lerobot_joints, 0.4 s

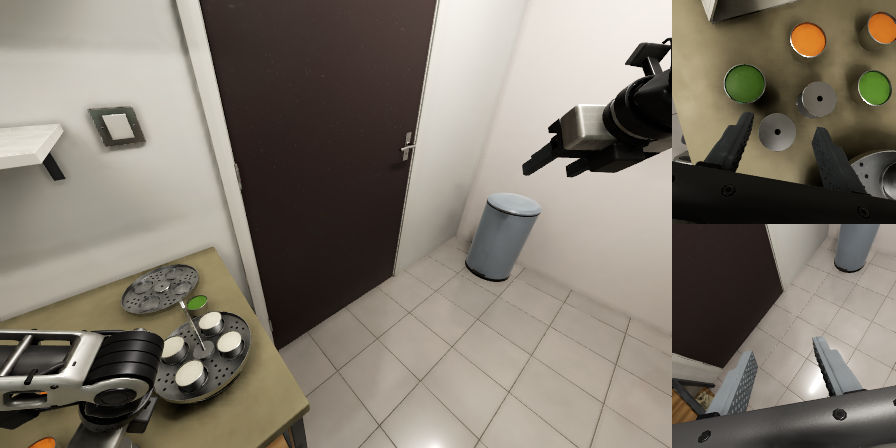R joints 74 78 -39 114 68 -91 -138, 468 -417 406, 69 -18 -71, -26 -97 0, 57. L joints 93 51 -126 126 64 -91 -10, 318 305 75, 1 50 -87, 100 -1 1, 60. Torso joints 466. Base. Camera 129 -12 541, 84 -12 -53, -14 -99 0
{"right_j1.pos": 73.8, "right_j2.pos": 78.2, "right_j3.pos": -39.5, "right_j4.pos": 114.0, "right_j5.pos": 67.9, "right_j6.pos": -91.2, "right_j7.pos": -137.9, "right_grip.pos": 52, "left_j1.pos": 92.7, "left_j2.pos": 51.2, "left_j3.pos": -126.0, "left_j4.pos": 125.6, "left_j5.pos": 64.1, "left_j6.pos": -91.4, "left_j7.pos": -9.9, "left_grip.pos": 55, "t1.pos": 465.6, "forward.pos": 0.0, "left.pos": 0.0, "turn_left.pos": 0.0}

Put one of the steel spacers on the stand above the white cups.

{"right_j1.pos": 73.8, "right_j2.pos": 78.1, "right_j3.pos": -39.4, "right_j4.pos": 113.9, "right_j5.pos": 67.8, "right_j6.pos": -91.3, "right_j7.pos": -137.9, "right_grip.pos": 52, "left_j1.pos": 91.7, "left_j2.pos": 51.5, "left_j3.pos": -125.6, "left_j4.pos": 125.4, "left_j5.pos": 63.4, "left_j6.pos": -91.5, "left_j7.pos": -9.9, "left_grip.pos": 55, "t1.pos": 465.3, "forward.pos": 0.0, "left.pos": 0.0, "turn_left.pos": 0.0}
